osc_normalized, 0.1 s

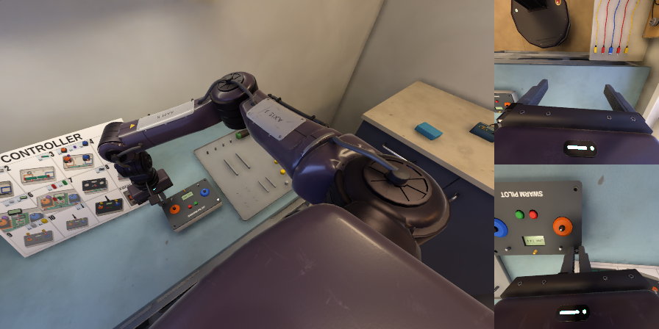R 535 -78 48, 0 0 -100, 11 99 0, 8. L 338 280 232, 0 0 -100, 24 97 0, 110. Base. Head -46 52. Camera 109 -53 650, 43 -45 -78, -72 -70 0

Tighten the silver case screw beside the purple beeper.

[0.004, -0.004, 0.000, 0.007, 0.008, -0.006, 0.68, 0.000, 0.000, 0.000, 0.000, 0.000, 0.000, -1.00, 0.000, 0.000, 0.000, 0.000, 0.000]
